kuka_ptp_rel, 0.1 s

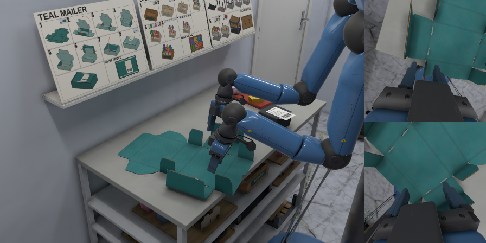R joints -22 12 98 9 -102 -24, 487 -12 123, 7 19 -98, 76 -65 -7, 88. L joints 5 -4 118 9 -100 -12, 449 212 128, 25 -13 -96, -18 -98 9, 44. Torso joints 769. Base. Camera 259 1201 840, 26 -84 -48, -95 -30 0

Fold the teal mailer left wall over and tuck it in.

R: PTP_REL {A1 -1.10, A2 1.39, A3 -2.57, A4 -0.10, A5 0.59, A6 -5.93}
L: PTP_REL {A1 -0.96, A2 -2.63, A3 1.58, A4 -1.02, A5 2.64, A6 0.07}
L: GRIP(39.8)
